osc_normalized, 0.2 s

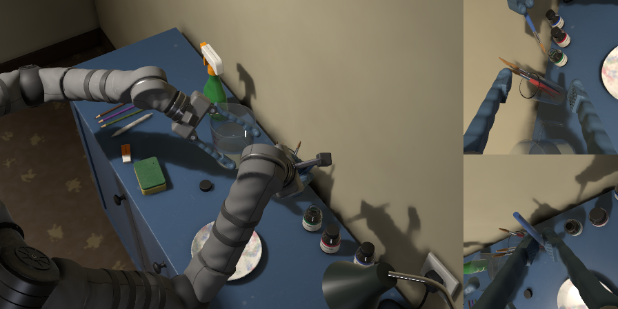R 638 -361 1057, 66 10 -74, -37 -83 -43, 6. L 613 -202 1035, 40 -72 -56, -72 13 -68, 80. Camera -57 -838 2131, 45 45 -77, 69 -72 -2

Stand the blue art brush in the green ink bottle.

[0.149, -0.024, -0.105, -0.304, 0.128, 0.180, 0.99, 0.005, 0.106, -0.012, 0.255, 0.024, 0.075, -0.60]
